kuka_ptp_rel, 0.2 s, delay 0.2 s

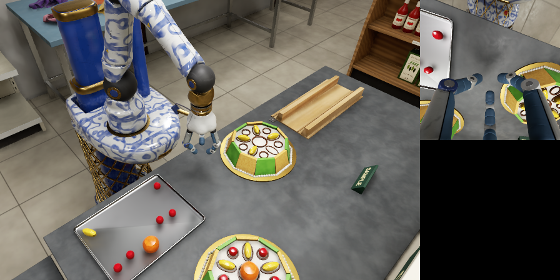R joints -36 7 -27 122 4 52 -71, 401 66 965, -1 1 -100, 21 98 1, 33, tips 0 -24 146, 21 12 146, -21 12 146. Torso joints 495. Base. Camera 940 -403 1675, -53 49 -69, 68 74 1

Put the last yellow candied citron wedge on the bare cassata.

PTP_REL {A1 6.82, A2 0.44, A3 -3.15, A4 -0.25, A5 0.63, A6 0.38, A7 -17.35}
